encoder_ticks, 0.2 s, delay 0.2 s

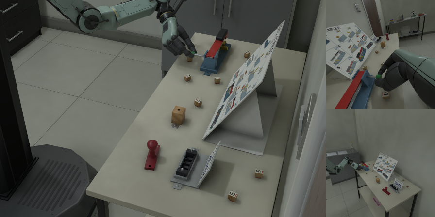R joints -50 32 63 -59 -103 157, 626 302 61, 76 -11 -64, -15 -99 -1, 4, tips 20 39 148, 21 71 150, 8 54 75, -13 52 67. Torso joints 619. Base. Camera 900 -1191 911, -20 78 -60, 96 26 2
1479,2408,2762,1379,871,3833,4,20,39,148,21,71,150,8,54,75,-13,52,67,619,0,0,2048

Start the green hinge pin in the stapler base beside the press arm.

1487,2419,2743,1381,883,3836,0,20,47,147,22,64,148,8,54,75,-13,51,68,619,0,0,2048
